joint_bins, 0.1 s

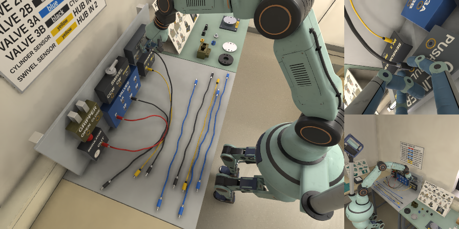R joints 18 28 75 14 44 -25, 636 -178 205, 42 -1 -91, 91 0 42, 29, tips 0 28 102, 17 10 146, -17 9 146. Torso joints 216. Base. Camera 312 435 787, 17 -49 -86, -94 -34 1

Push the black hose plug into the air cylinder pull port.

128 127 131 129 126 127 51 128 128 128 128 128 128 128 128 128 128 128 128 128
